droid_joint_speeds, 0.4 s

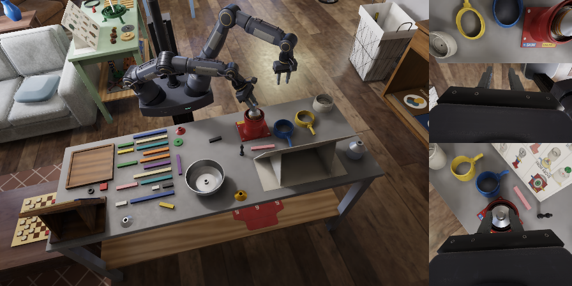R joints -54 74 18 43 -37 52 18, 433 404 191, 32 44 -84, 83 -56 3, 36. L joints 32 14 -18 74 -9 77 -53, 334 586 233, 0 0 -100, -8 -100 0, 36. Torso joints 483. Base. Camera 1373 91 1151, -62 5 -78, 19 98 -8

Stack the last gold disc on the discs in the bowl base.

[0.13, -0.35, 0.17, 0.11, 0.01, 0.37, -0.13, 0.67, 0.00, 0.00, 0.00, 0.00, 0.00, 0.00, 0.00, 0.67, -0.001, 0.000, 0.000, 0.000]
